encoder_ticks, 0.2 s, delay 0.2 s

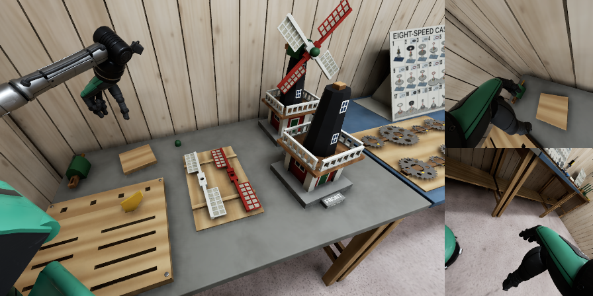R joints -54 5 41 109 78 -41 -63, 115 -449 669, 1 1 -100, 100 0 1, 96, tips 15 -12 123, 21 106 124, 4 106 125, -13 107 122, -28 104 102. L joints 85 82 -69 90 51 -110 99, 423 602 1047, -1 1 -100, 21 -98 -1, 71, tips 15 -4 125, 24 -90 126, 6 -90 126, -10 -40 66, -21 -38 59. Torso joints 268. Base. Head 29 34. Camera 121 42 1332, 66 40 -63, 48 -88 -5
1435,2107,2510,3292,2939,1579,1329,96,15,-12,123,21,106,124,4,106,125,-13,107,122,-28,104,102,3016,2981,1259,3068,2628,799,3175,71,15,-4,125,24,-90,126,6,-90,126,-10,-40,66,-21,-38,59,268,0,0,2048,2373,2439

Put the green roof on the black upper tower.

1435,2107,2510,3293,2938,1580,1330,96,15,-12,123,21,106,124,4,106,125,-13,107,122,-28,104,102,2940,3046,1231,2988,2656,882,3251,71,15,-4,125,24,-89,126,6,-89,126,-10,-40,66,-21,-38,59,268,0,0,2048,2373,2439
